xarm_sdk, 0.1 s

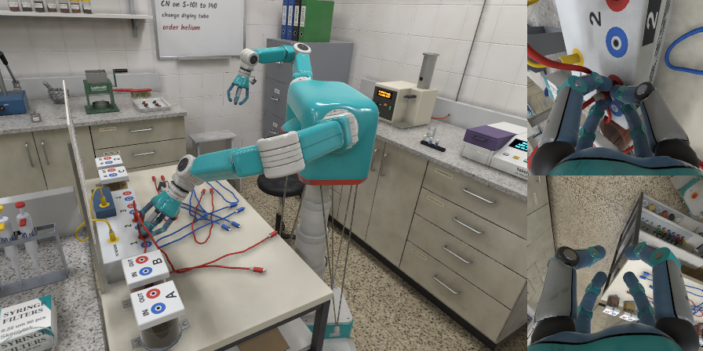R 328 -444 245, 29 0 -96, 1 100 0, 34, tips 0 -24 124, 24 0 123, 0 24 123, -24 0 123. L 592 400 84, 61 23 -76, -21 -88 -43, 3, tips 0 1 119, 14 0 121, 0 -15 121, -6 0 121. Base. Camera 366 1202 649, -10 -89 -44, -99 10 4
right.set_servo_cartesian([328.2, -444.0, 244.6, 179.8, 17.1, 179.5])
right.set_gripper_position(228)
right.move_thumb(0.0, -23.6, 123.7)
right.move_index(23.5, 0.0, 123.3)
right.move_middle(0.0, 23.5, 123.1)
right.move_ring(-23.5, 0.0, 123.3)
left.set_servo_cartesian([591.8, 400.5, 84.2, -150.3, -28.7, -28.9])
left.set_gripper_position(20)
left.move_thumb(0.0, 1.3, 118.9)
left.move_index(13.7, 0.0, 120.6)
left.move_middle(0.0, -15.0, 120.9)
left.move_ring(-5.9, 0.0, 121.0)
base.move(0.0, 0.0, 0.0)

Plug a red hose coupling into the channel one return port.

right.set_servo_cartesian([330.2, -443.2, 244.7, 179.9, 17.0, 179.6])
right.move_index(23.8, 0.0, 123.5)
right.move_middle(0.0, 23.7, 123.5)
right.move_ring(-23.8, 0.0, 123.5)
left.set_servo_cartesian([591.2, 399.9, 80.9, -148.8, -27.8, -29.6])
left.set_gripper_position(0)
left.move_thumb(0.0, -25.4, 91.3)
left.move_index(-25.1, 0.0, 78.6)
left.move_middle(0.0, 25.1, 78.9)
left.move_ring(34.0, 0.0, 71.3)
